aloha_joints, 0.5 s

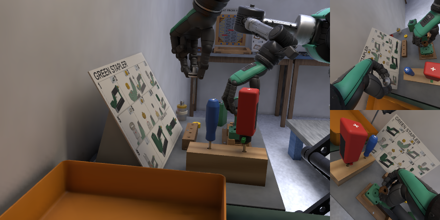R joints 110 18 -99 110 -120 86 -82, 468 52 935, 0 0 -100, 100 -5 0, 23, tips 16 30 124, 21 66 125, 4 69 126, -12 63 122, -28 65 109. L joints -62 145 80 52 127 -78 -56, 643 210 1069, 4 9 -100, -32 95 7, 23, tips 15 -23 124, 24 -60 126, 6 -62 125, -11 -43 56, -22 -42 51. Torso joints 213. Base. Camera 805 917 1186, -13 -95 -27, -99 13 2
[-1.075, 2.539, 1.390, 0.908, 2.213, -1.367, -0.980, 0.24, 0.015, -0.023, 0.124, 0.024, -0.060, 0.126, 0.006, -0.062, 0.125, -0.011, -0.043, 0.056, -0.022, -0.042, 0.051, 1.912, 0.310, -1.726, 1.921, -2.089, 1.493, -1.423, 0.24, 0.016, 0.030, 0.124, 0.021, 0.066, 0.125, 0.004, 0.069, 0.126, -0.012, 0.063, 0.122, -0.028, 0.065, 0.109, 0.213, 0.000, 0.000, 0.000]

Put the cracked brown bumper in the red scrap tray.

[-1.075, 2.539, 1.390, 0.907, 2.213, -1.367, -0.980, 0.08, 0.015, -0.031, 0.123, 0.023, -0.056, 0.124, 0.006, -0.058, 0.123, -0.011, -0.043, 0.056, -0.021, -0.041, 0.052, 2.055, 0.456, -1.598, 1.936, -1.925, 1.585, -1.574, 0.08, 0.015, 0.037, 0.122, 0.021, 0.063, 0.125, 0.005, 0.063, 0.124, -0.013, 0.063, 0.122, -0.028, 0.064, 0.109, 0.213, 0.000, 0.000, 0.000]
